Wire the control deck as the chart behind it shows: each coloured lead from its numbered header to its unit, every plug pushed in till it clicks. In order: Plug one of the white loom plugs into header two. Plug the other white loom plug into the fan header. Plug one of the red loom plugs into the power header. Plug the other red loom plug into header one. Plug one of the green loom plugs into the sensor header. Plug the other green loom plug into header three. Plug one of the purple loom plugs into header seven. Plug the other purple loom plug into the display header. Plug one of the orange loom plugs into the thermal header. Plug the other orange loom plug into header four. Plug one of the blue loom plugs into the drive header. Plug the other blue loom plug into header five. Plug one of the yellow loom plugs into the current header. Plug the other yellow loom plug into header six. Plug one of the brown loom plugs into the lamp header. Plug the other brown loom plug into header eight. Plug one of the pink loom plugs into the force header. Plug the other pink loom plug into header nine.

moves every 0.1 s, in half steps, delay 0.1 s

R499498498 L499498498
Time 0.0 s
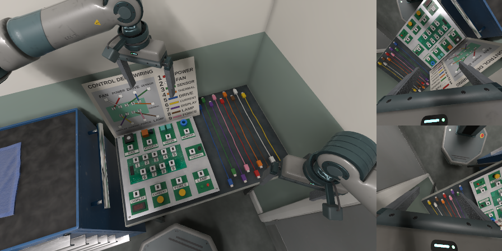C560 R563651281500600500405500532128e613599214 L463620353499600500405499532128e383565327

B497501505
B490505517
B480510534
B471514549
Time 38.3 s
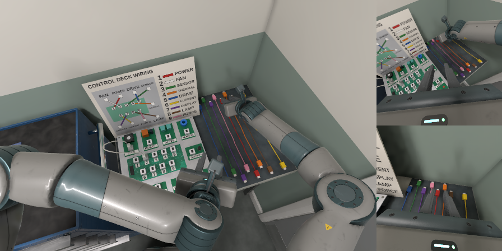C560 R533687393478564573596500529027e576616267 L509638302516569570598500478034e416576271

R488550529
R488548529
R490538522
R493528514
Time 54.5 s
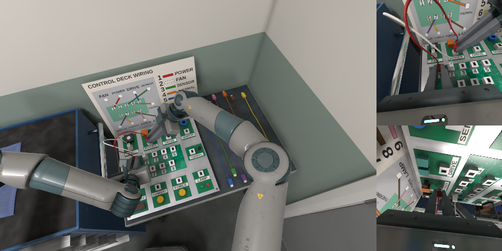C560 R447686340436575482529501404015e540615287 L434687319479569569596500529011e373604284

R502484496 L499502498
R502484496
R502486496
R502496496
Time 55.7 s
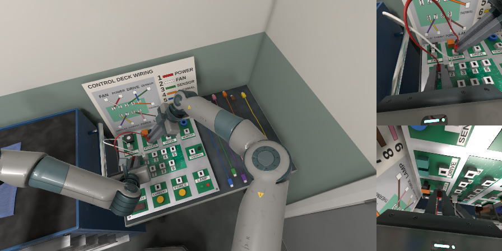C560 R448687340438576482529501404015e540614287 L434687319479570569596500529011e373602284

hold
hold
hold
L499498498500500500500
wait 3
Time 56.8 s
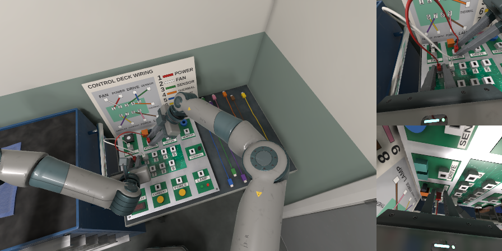C560 R447689340438576481530500404026e540616287 L434688320479570568596500529022e372603284

R514470501 L503480482
R532456507500500497496 L508468469
R558436516502494493500 L515452450
R583420523504486486495 L519438431e525458492
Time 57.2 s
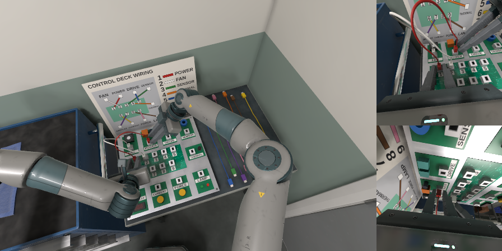C560 R450684341439577481530500405022e540613287 L434685317479570568596500529022e373601284

R603412527507478481500 L523430417e533450490
R613408529510474475495 L525426410e542446487
R617412531513470473500 L527428406498500501500e550428481
R617416531514468470500 L527428406e560414472
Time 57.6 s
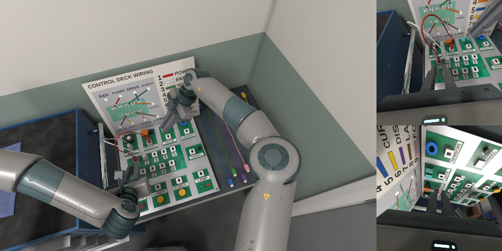C560 R466671346449583478540501408012e541605285 L438674305480570569596499529022e377594282

R610424529515466468500 L530428406e562412468
R603434525518464469497 L534428407498502501500e564410461
R593446522521462469500 L542428411500504500500e564418458
R585458519522462468500 L550428417500506500500e566424457
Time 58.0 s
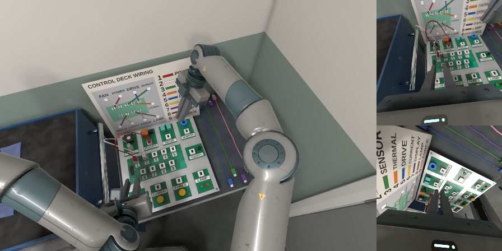C560 R483660351466592479556501417007e536597285 L443663290480570568596500528022e387580278

R577470516524462469500 L561430424500508500500e568414444
R570476514525462471500 L570430431498510501500e565416441
R563484512526462472500 L581434441500514500500e562430444
R559488513529464475504 L587436448500516500497
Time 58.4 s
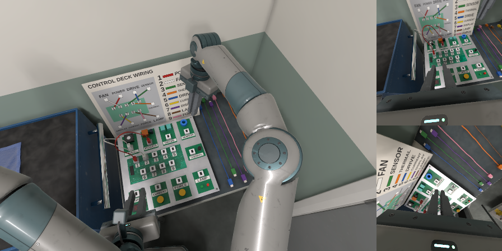C560 R496655354485598486572501431007e535591283 L453652279483570569597500524022e398566269

R551494514530464477500 L594440459500518500500
R546500516531464478500 L597442469500520500500
R540504521531462478500 L603448482500522500500
R535508525531462481503 L605452496502524499504
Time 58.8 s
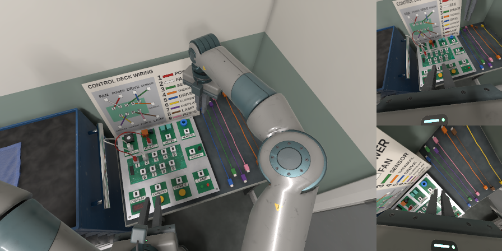C560 R504655356499600500584501446011e540585279 L468643273489570571599501515019e407559262

R530512529532464483500 L605460515502526499500
R526516533534464484500 L604468532502526499506
R521520537534464487500 L598480553502526499500e518520511
R517524541535462488503 L593490568502526499504
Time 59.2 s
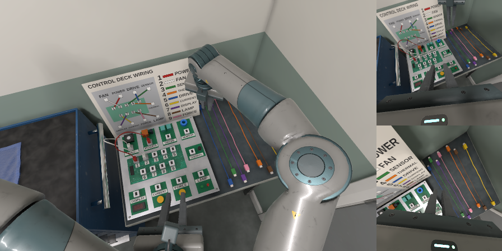C560 R509657361507598518593500464014e546583276 L485637276498570571600501501027e413559261

R514528546536462490500 L581498581502526499500
R509532550536462493500 L574506589502524499504
R503536553537464494500 L570510593503524497500
R500538555537464497503e536534493 L567510593503522497500
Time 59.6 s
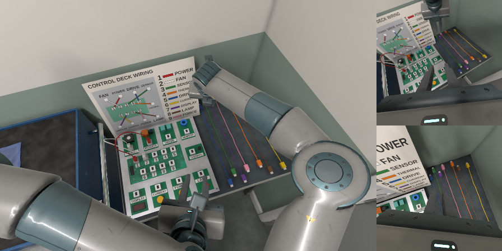C560 R512663370506591540599500487017e555586273 L500637290509570571599501487035e416566265

R497540558538464499500 L555510579503518497500
R496542559538462501500 L541506560502514499500
R496546559538462501500 L523504536502510499500
R495552562538462504503e542590503
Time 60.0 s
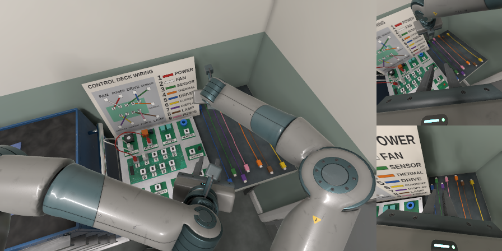C560 R512669379498583556600500504020e559590272 L507638300515570570598500479035e416570267

R492562565536462505500e536606508
R490570564535464507500e525610513
R490568556531470508500e512594514 L499498498
R490558543524478506500
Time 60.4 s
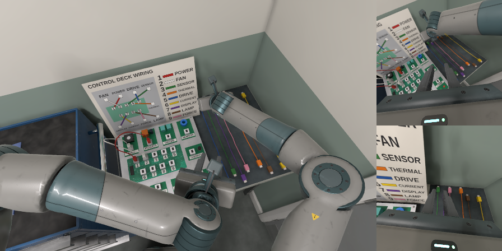C560 R511679389483571568597500524023e564604273 L508639302516570570597500477035e416571268

R493538525
hold
R495504504504498502500
hold
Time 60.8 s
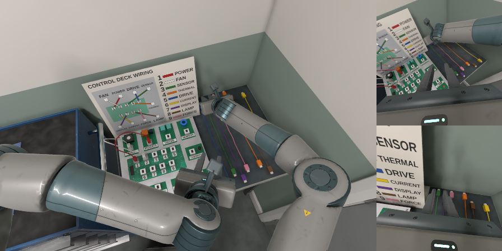C560 R510685394476565572595500531023e565612274 L508639302516569570597500477035e416571268

R499498498
hold
R499500498502500499503
R495514507
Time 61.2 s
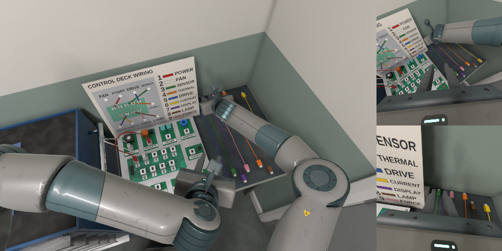C560 R510686394476564572595500531023e565613274 L508639302516569570597500477035e416571268

R490532516
R486552530500502500500
R485564537500502500503
R486558533
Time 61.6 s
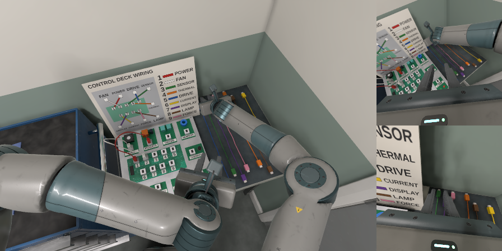C560 R508691397476564573595500531029e562616276 L508639302516569570597500477035e416571268

R490542522
R494522511
hold
hold
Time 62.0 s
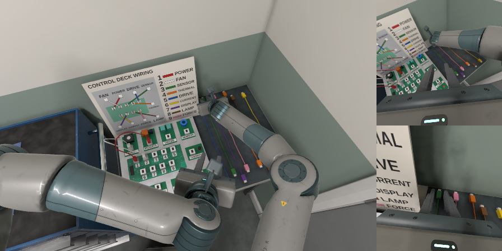C560 R507698401476564573595500531029e557622280 L508639302516570570597500477035e416571268

hold
hold
R499498496500502500471
hold
hold
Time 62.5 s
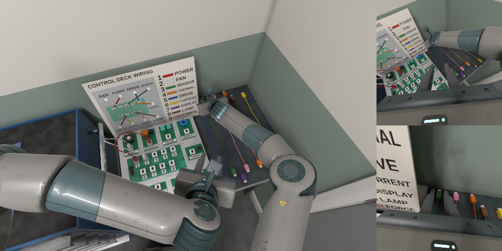C560 R507698401477564573595500531018e556622280 L508639302516569570597500477035e416571268

hold
R499488496e497494500
R501472492e500480500
R503448479499500498500
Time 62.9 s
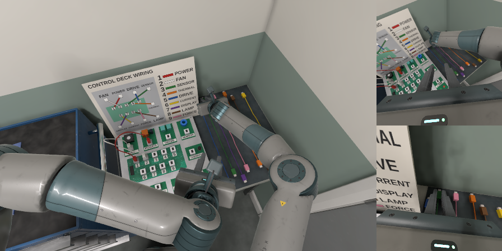C560 R507698401477564573595500530015e556622280 L508639302516570570597500477035e416571268

R509426461493500498500
R513410439488502495500
R520404416482504494500
R526402401478504493500e550416451
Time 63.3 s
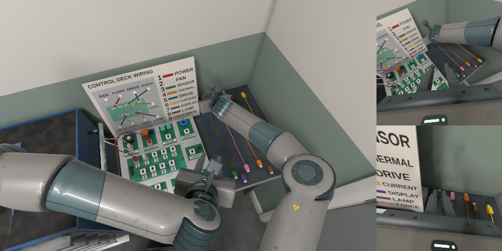C560 R509687396478567571596500529015e561615277 L508639302516570570597500477035e416571268

R531404392476506494500e549416447
R531404389474506494500
R532404388474508494500
R534402389474510494500
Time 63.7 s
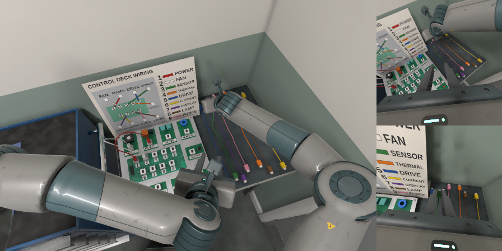C560 R514672380483575564597500526015e569601269 L508639302516570570597500477035e416571268

R534402389474512494500
R534402389474512494500e528434444
R536402389474514494500
R536402389474514494500
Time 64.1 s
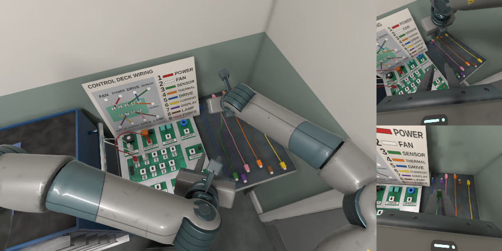C560 R520657363489583554598500520015e576590259 L508639302516570570597500477035e416571268

R538402388472516495500
R538402391473518497500
R538402391473520497500
R539402395475522498500e508450454
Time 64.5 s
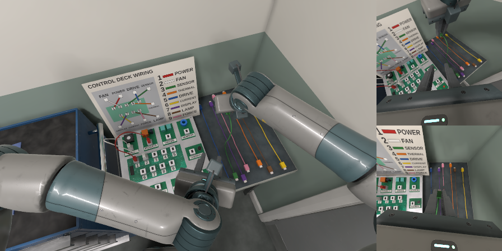C560 R526642347495590543599500511015e580582250 L508639302516570570597500477035e416571268

R536400401475522498500
R530400413477524498500
R524400429482524500500
R519406449484526500500
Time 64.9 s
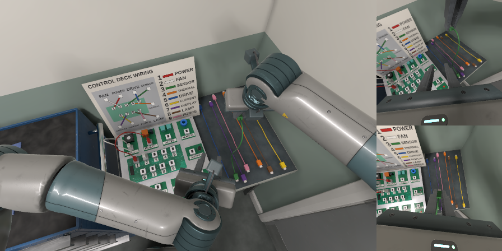C560 R532627332500595532600500499015e581574242 L508639302516569570597500477035e416571268

R521418469487532500500
R523428480486536502500
R526438488486542502500e463462509
R526442491486544502500
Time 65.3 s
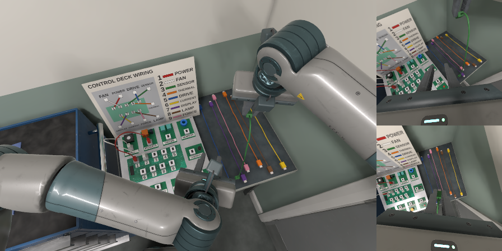C560 R536615327504597525598501482015e579568240 L508639302516569570597500477035e416571268

R525444492485548505500
R519446491485548505500
R516448494487548506500
R509450495487548506500
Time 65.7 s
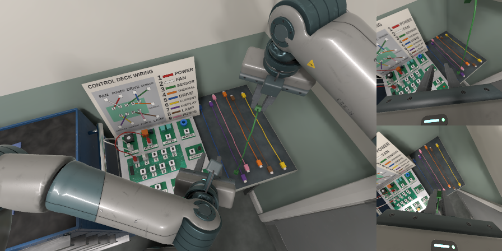C560 R540607326506599515591501458015e573562242 L508639302516569570597500477035e416571268

R505454496488548508500
R500456497488548508500
R494460500488548508500
R492460499488548510500
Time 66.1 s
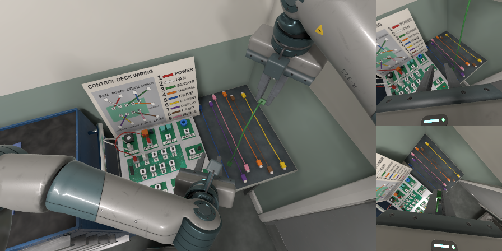C560 R541600326505600507576501436015e566559245 L508639302516569570597500477035e416571268

R486462502489546512500
R482464500492546512500
R480466499492548512500
R478470496492548512500e465490517
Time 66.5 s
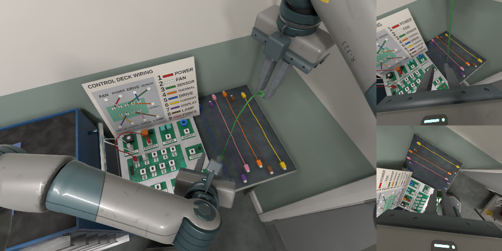C560 R539594327499600500558501418015e560557249 L508639302516570570597500477035e416571268

R478472496492548512500
R478474493493548514500
R478474490495548515500
R480478486496548514500
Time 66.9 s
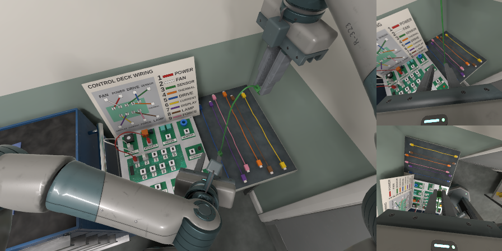C560 R536590326492600497534500406015e556555250 L508639302516570570597500477035e416571268

R481480482497546515500
R483482478497546515500
R483484475499546517500
R485486473500546516500
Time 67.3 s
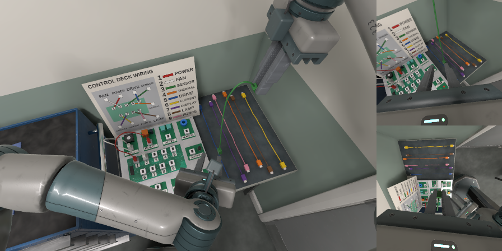C560 R534587324483599499509500400015e557554248 L508639302516569570597500477035e416571268

R486488472500542516500
R489490475500534513500e537506473
R493492480501526510500e532512483
R494494487500516506500e522516494
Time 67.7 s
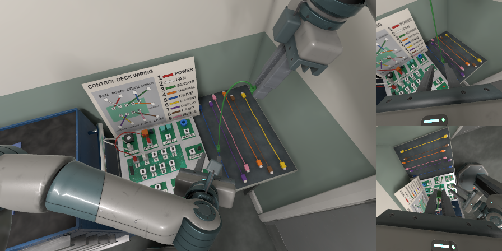C560 R532586320476597504487500401015e564554242 L508639302516569570597500477035e416571268

R495496491500510503500e513510500
Re504506502
hold
hold
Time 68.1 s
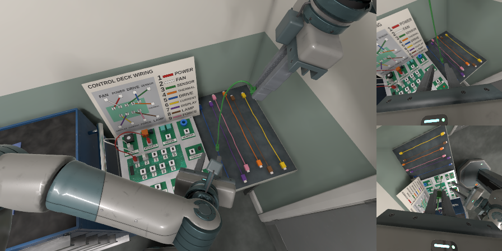C560 R532585319474597505481500402015e567555240 L508639302516570570597500477035e416571268

hold
hold
hold
hold
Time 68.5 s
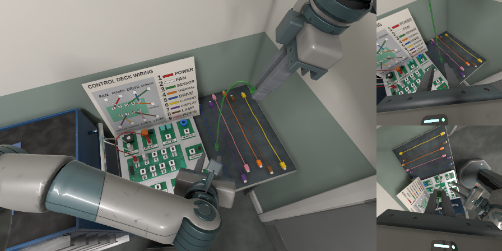C560 R532585319474597505481500402015e567555240 L508639302516570570597500477035e416571268

hold
hold
hold
hold
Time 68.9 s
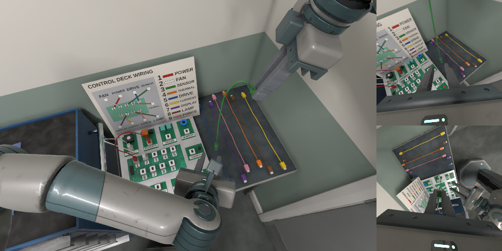C560 R532585319474597505481500402015e567555240 L508639302516570570597500477035e416571268

hold
hold
hold
hold
R505498490 L501512504
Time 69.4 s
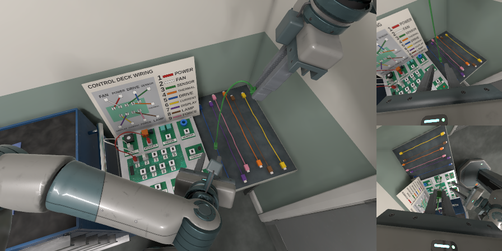C560 R532585319474597505481500402015e567555240 L508639302516570570597500477035e416571268

R513498484 L503532513
R519498479 L508558525
R520498477 L510576533e520550520
L509574535e519548518
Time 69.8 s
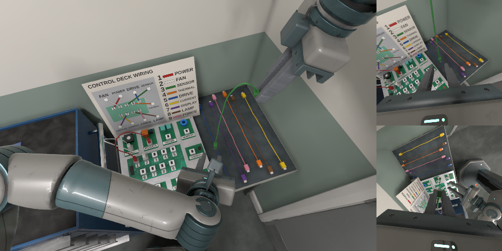C560 R534585317474597505481500402015e568556239 L509644304516570570597500477035e417574269

L506558529
R499496493 L503534516
L500516506
hold
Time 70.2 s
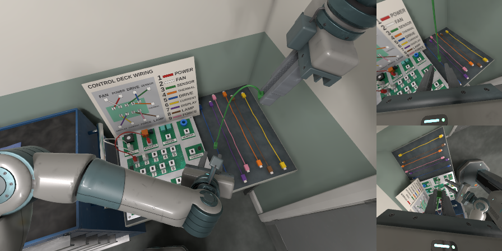C560 R535586316474597505481500402015e570556237 L510653309516570570597500477035e419580272

hold
hold
hold
hold
hold
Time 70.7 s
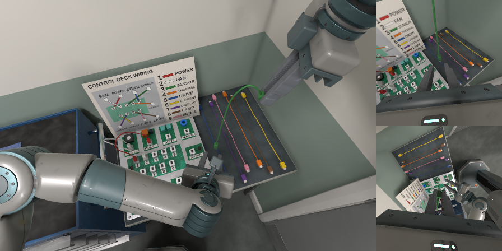C560 R535585316474597505481500402015e570556237 L511654309516569570597500477035e419581272

hold
R496498495
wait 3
L500502513
L505506527
L510514545
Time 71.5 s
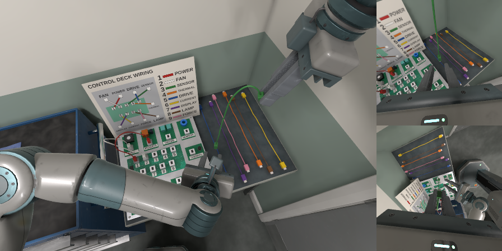C560 R535585316474597505481500402015e570556237 L511654309516569570597500477035e419581272

L513516552
L512514548
L510510536
L504504520502498499500
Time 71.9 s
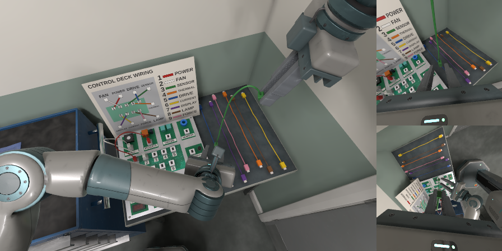C560 R535585316474597505481500402015e570556237 L513657317516570570597500477035e420585274

hold
hold
hold
L499498498
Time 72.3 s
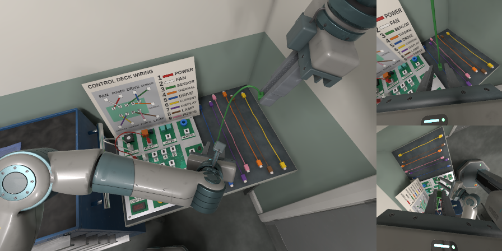C560 R535585316474597505481500402015e570556237 L513657320516569570598500478035e421586274

L499498498500500500465
hold
hold
hold
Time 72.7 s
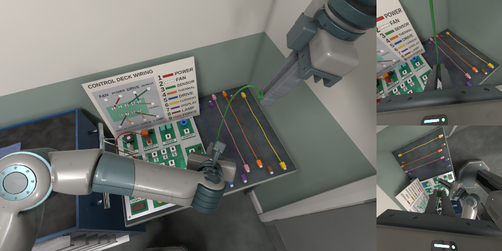C560 R535585316474597505481500402015e570556237 L514657320516569570598500478011e421586274

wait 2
R490518506501496502500 L478500487500494500500
R483540517502492506500 L458500473500484500500
R473576534502488511500 L427502455499472498500e488478495
R467602547503484516500 L402504442497462500500
R462620554502482517500 L384508436497456500500
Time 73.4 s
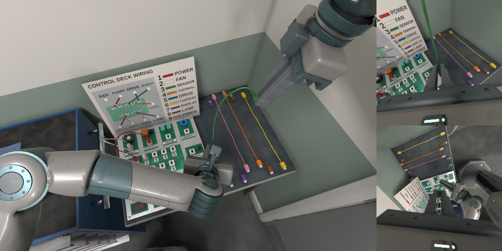C560 R533591318472596505484500401015e572559239 L509658317512569571599500484011e420585274

R461628555503480519500 L374512437497454503500
R459630557503480519500 L367522453497454503500
R457630558501478520500e503574561 L364532475497458503500
R457630558501480520500e494572563 L368544503498464501500
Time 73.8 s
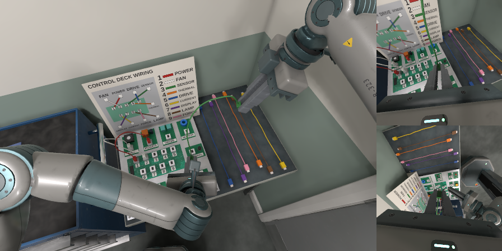C560 R528610327463593502495500400015e575569246 L491660308496570571600499507011e415581273

R457630558501480520500 L375554529498472501500
R456630556500480518500 L386562551498480501500e433532529
R454628553500480518500 L393564566498486501500e430536529
R449628552500480518500 L400566574500490500500
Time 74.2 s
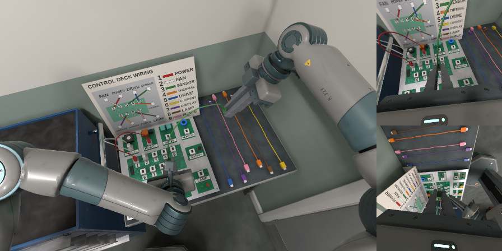C560 R521631336453588497506499400015e573580256 L471668310484571569597500524011e406584277

R445628550500482518500 L405566574500492500500
R440626549499482517500 L423554561500494500500
R433624545497482515500 L444538543
R423620540499484514500 L467520523
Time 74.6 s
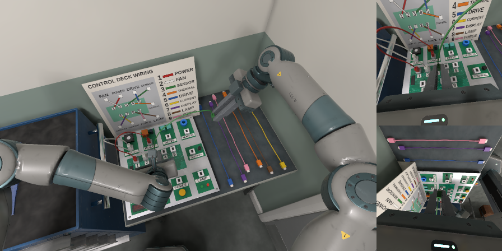C560 R513651345445583490517500402015e568594268 L456678322480571567596500529011e395590281

R413616531500486513500
R402608524499488511500
R398600517499490508500
R411578511498492507500
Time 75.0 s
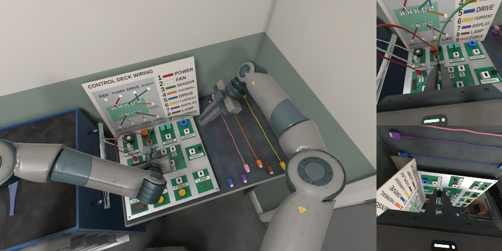C560 R501670351441579484526500403015e557607278 L453681325479571567596500529011e392592282

R433554505
R462528501
R480512499501500502500
hold
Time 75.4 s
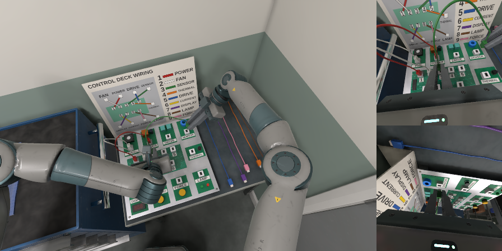C560 R489681353439577481529500404015e550614283 L452681325479571567596500529011e392592282

hold
hold
hold
R499506496 L500506500
R500516494 L500514500
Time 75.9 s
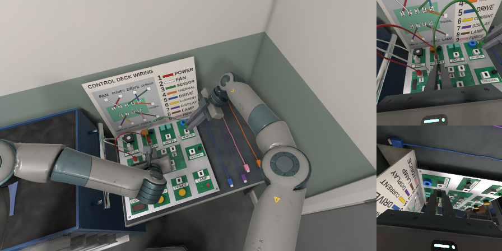C560 R488682353439577481529500404015e550615283 L452681325479571567596500529011e392592282

R500522494 L501522502
R499522496 L500522500
R497518497 L499520498
R497516497 L499518498
